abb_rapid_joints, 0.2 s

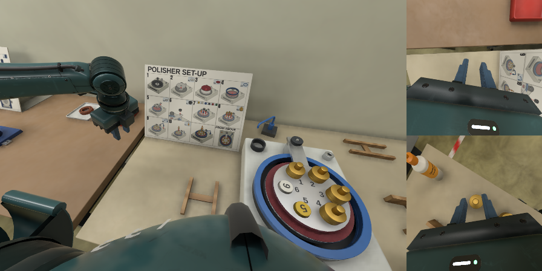R joints 97 105 -113 122 65 -106 -27, 194 -539 848, -38 -37 -85, -70 71 0, 34. L joints 117 66 -117 123 82 -95 -51, 392 345 934, 10 33 -94, 96 -26 1, 27. Torso joints 334. Base. Head 12 45. Camera 109 17 1264, 69 15 -71, 21 -98 0
T_ROB_R: MoveAbsJ [97.5,105.2,-113.2,121.6,65.5,-106.2,-26.9], vmax, fine, tool0;
T_ROB_R: g_MoveTo 34.1;
T_ROB_L: MoveAbsJ [117.0,66.4,-116.8,123.2,81.8,-94.9,-51.0], vmax, fine, tool0;
T_ROB_L: g_MoveTo 27.2;
Set_torso [333.6];
Set_base [0.0,0.0,0.0];
Set_head [12.0,45.0];

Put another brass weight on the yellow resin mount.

T_ROB_R: MoveAbsJ [95.7,103.6,-115.6,120.6,64.7,-102.7,-25.1], vmax, fine, tool0;
Set_base [0.0,-0.1,0.0];
